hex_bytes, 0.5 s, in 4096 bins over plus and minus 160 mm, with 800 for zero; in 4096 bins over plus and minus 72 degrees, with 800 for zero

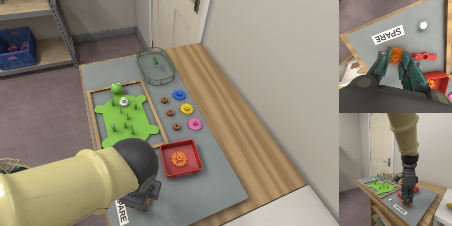R -40 541 118, 0 100 0, 25 0 97, 27. Camera 594, 5 81 58, 100 -6 0

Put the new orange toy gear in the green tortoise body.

7FD7F881C800800800E1D
